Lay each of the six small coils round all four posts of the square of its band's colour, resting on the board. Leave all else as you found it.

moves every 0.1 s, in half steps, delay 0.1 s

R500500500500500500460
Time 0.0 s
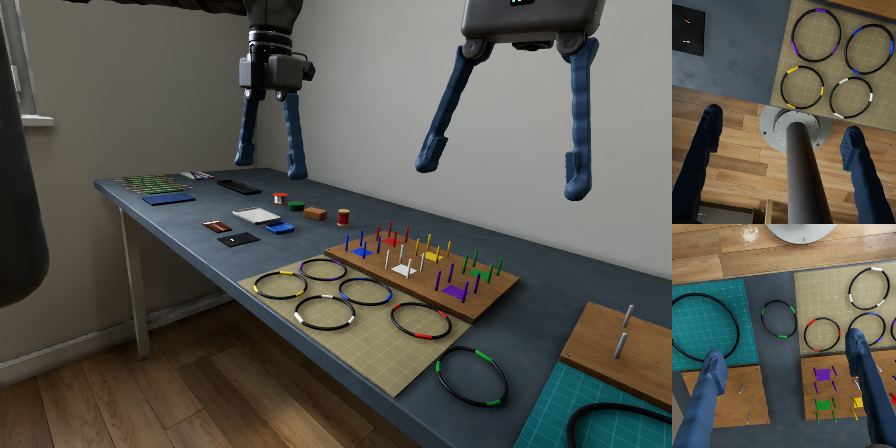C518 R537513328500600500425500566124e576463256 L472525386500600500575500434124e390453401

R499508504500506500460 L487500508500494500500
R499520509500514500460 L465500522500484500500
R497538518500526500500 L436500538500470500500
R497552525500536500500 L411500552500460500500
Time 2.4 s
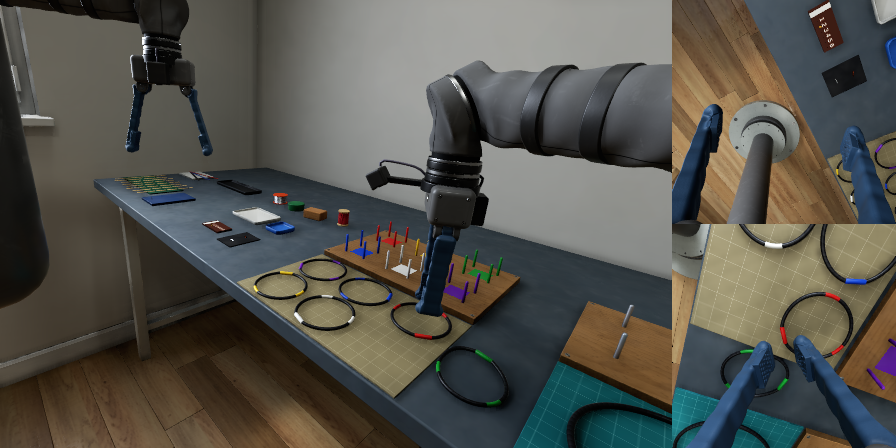C518 R535561349500600500521500598022e570494273 L418525418500600500599500515124e338459392

R502504501
R503522502500496500500
R504542505500494500500
R501560506500492500500
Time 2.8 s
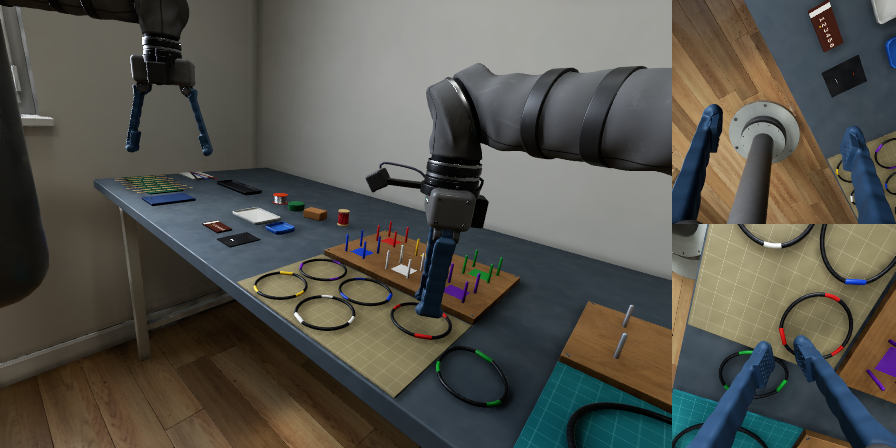C518 R535562349500600500520500598022e570495273 L418525418500600500599500515124e338459392

R501564506
R500558503
R500548500
R500532500
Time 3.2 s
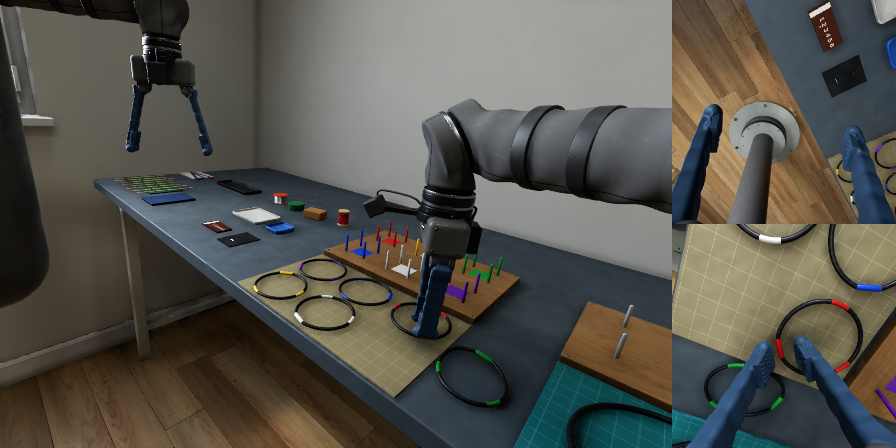C518 R535571350500600500518500598022e569499273 L418525418500600500599500515124e338459392

R500522500500500500478
hold
R500514500
hold
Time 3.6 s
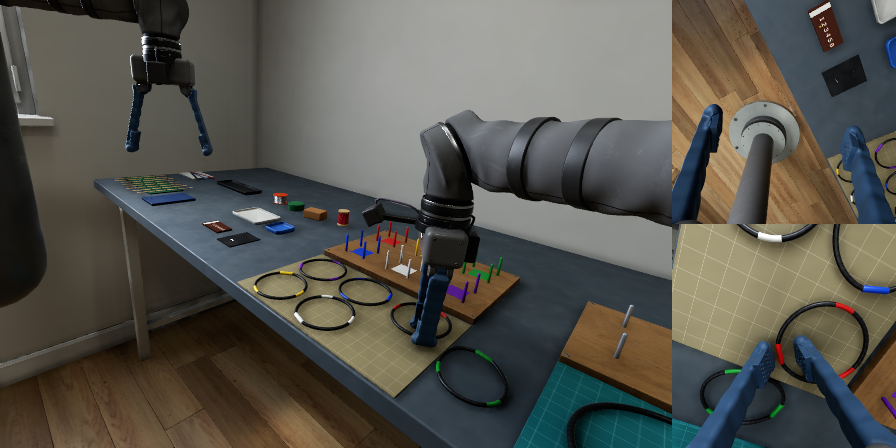C518 R535573350500600500517500598022e568500273 L418525418500600500599500515124e338459392

hold
hold
hold
hold
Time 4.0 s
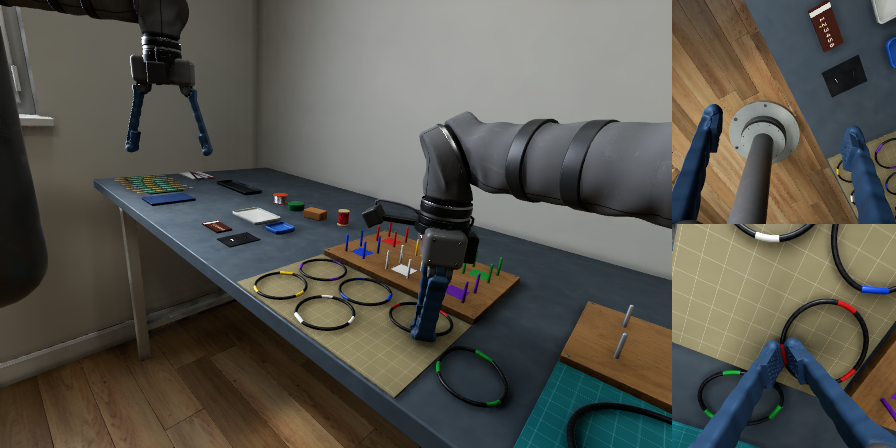C518 R535574350500600500517500598003e568500274 L418525418500600500599500515124e338459392

R500510497
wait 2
R500484503
R501456508
R504422522
R505394535
R504380550500504500500
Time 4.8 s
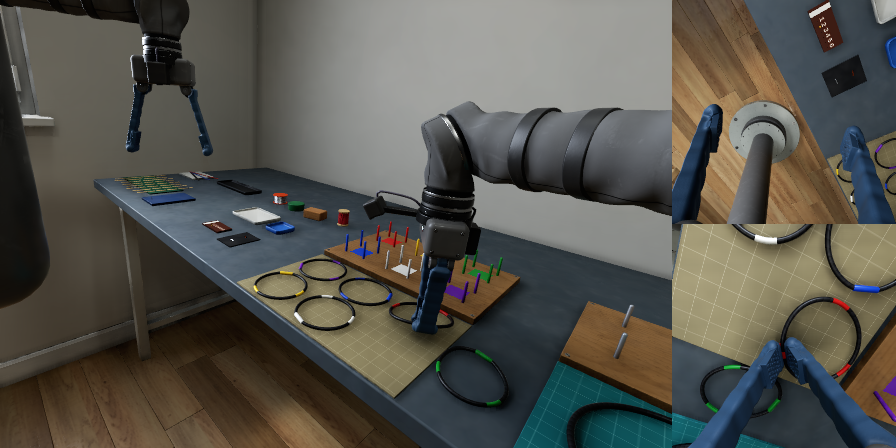C518 R535569351500600500517500598003e569498275 L418525418500600500599500515124e338459392

R503376561500508500500e496440558
R501378574501512498500e486442568
R501390589501518498500
R500418608503522495500
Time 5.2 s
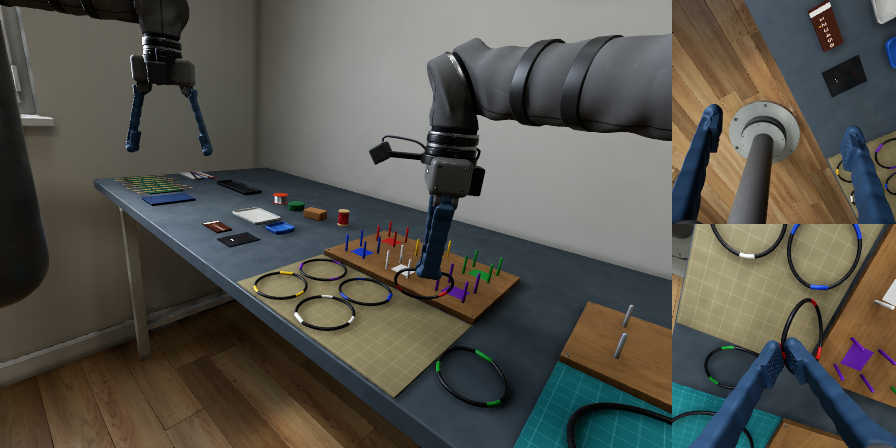C518 R536551360500600500521500598003e568489282 L418525418500600500599500515124e338459392

R501448626507526493500
R499476639511528491500
R499490646514530490500
R501498648515532489500
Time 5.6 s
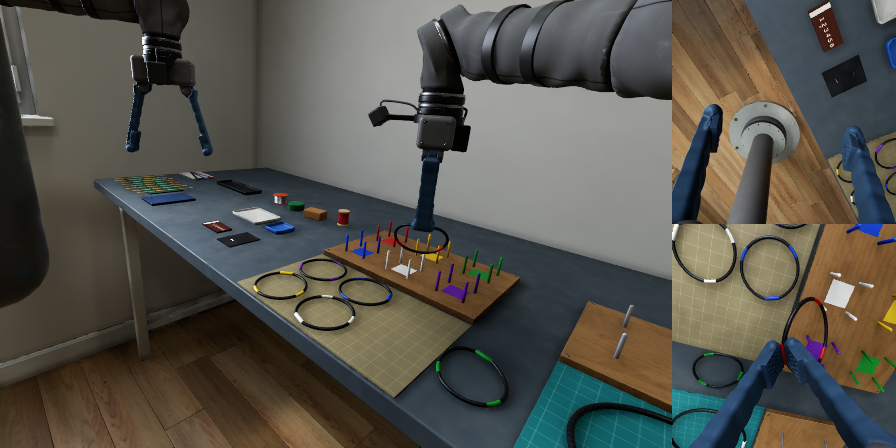C518 R536541377502600502533497594003e562483297 L418525418500600500599500515124e338459392

R501502648519532487500e422490596
R502506646522530483500e419484590
R501506643526530481500e417484583
R501508640528528481500e414486576
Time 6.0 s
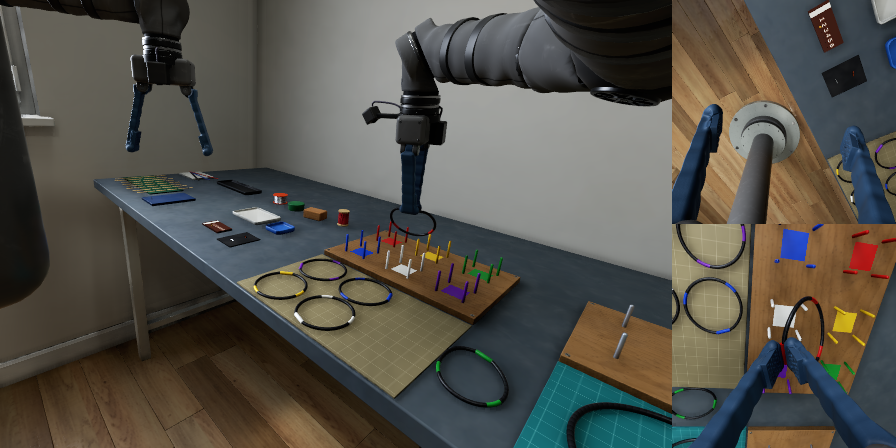C518 R536541399509599509547488587003e550481313 L418525418500600500599500515124e338459392

R501508640531528480500e409492573
R502508636534526480500e403498568
R501508630533526482500e395498565
R501508613530522485500e399502556
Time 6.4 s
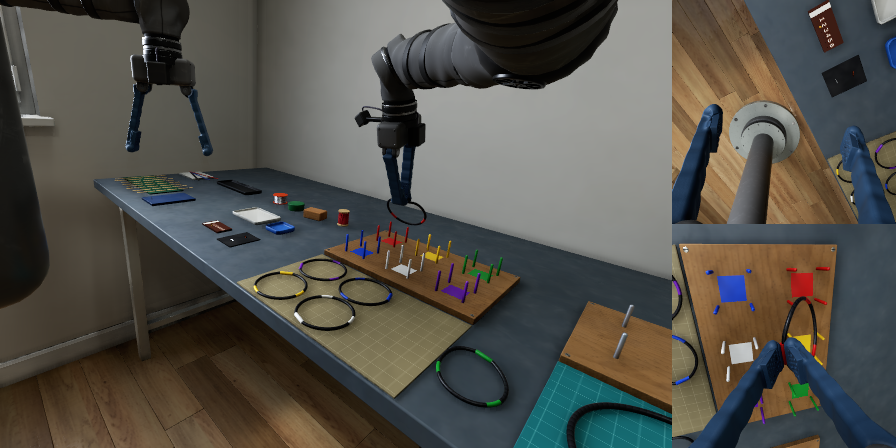C518 R536542421520596520558472577003e535479325 L418525418500600500599500515124e338459392

R501506592526518487500
R503504561
hold
hold
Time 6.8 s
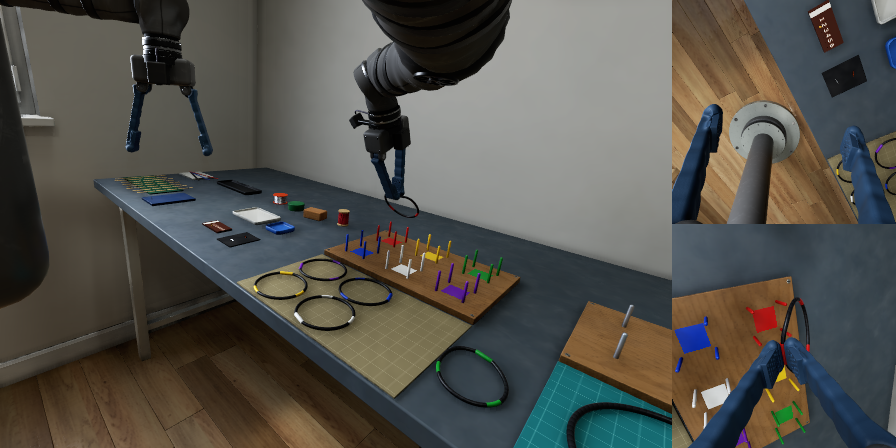C518 R536542436529591529563459565003e521479333 L418525418500600500599500515124e338459392

hold
hold
hold
R496520495
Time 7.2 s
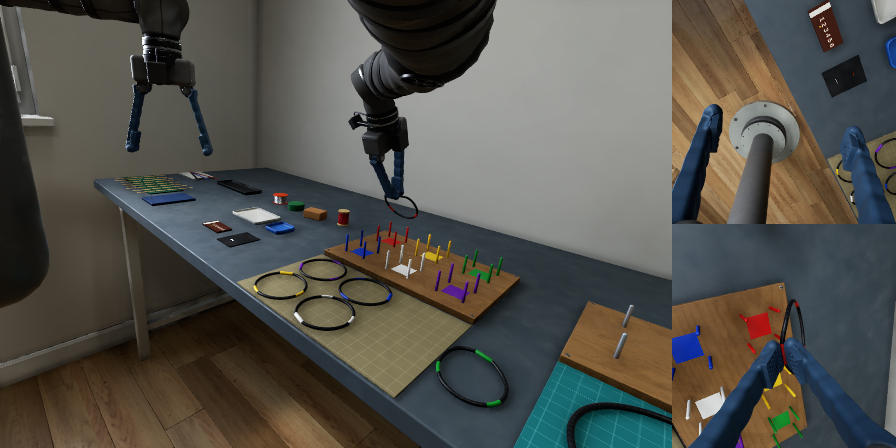C518 R537543438531590531563456564003e519479334 L418525418500600500599500515124e338459392

R494538491
R490556486
R489562485e517524490
R484560481
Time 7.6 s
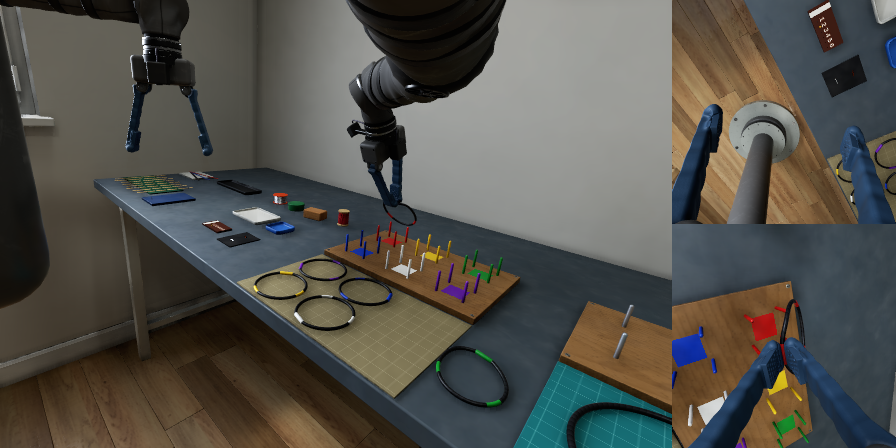C518 R536548436531590531563456564003e520482333 L418525418500600500599500515124e338459392

R481554479
R477546474
R476542475
R479540478
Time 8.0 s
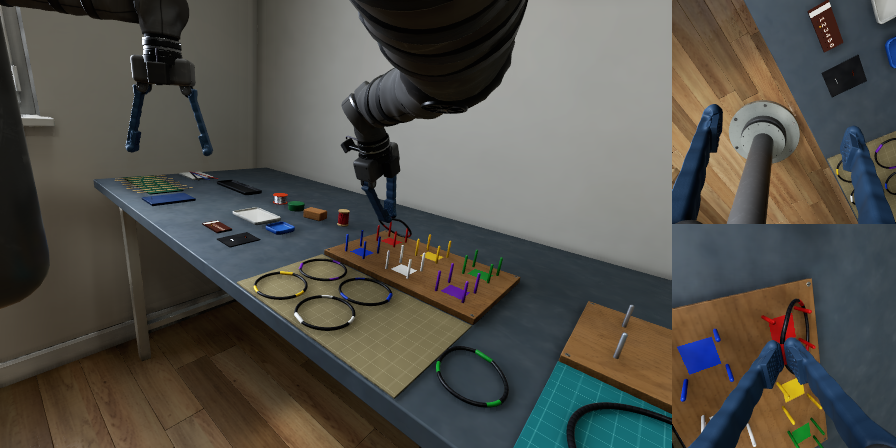C518 R533556433531590531563456564003e523485331 L418525418500600500599500515124e338459392

R484542484
R490542490
R496544495500500500510
R498544499500500500508
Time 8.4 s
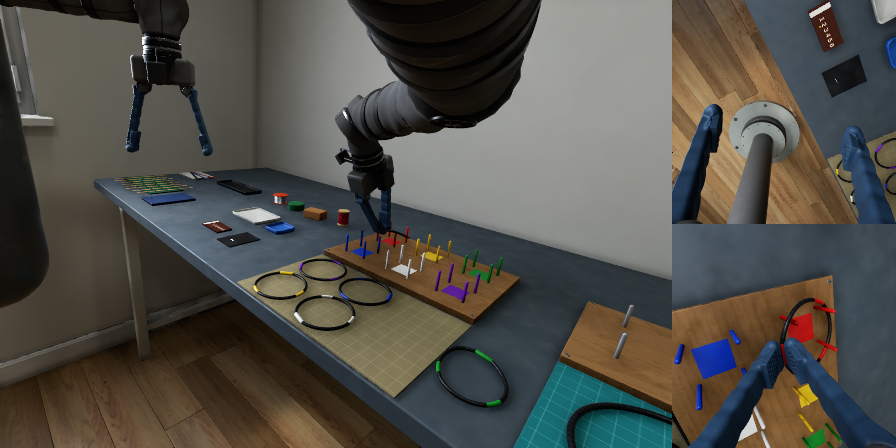C518 R530563431531590531563456564003e525488330 L418525418500600500599500515124e338459392

R502542501
R502530501
hold
hold
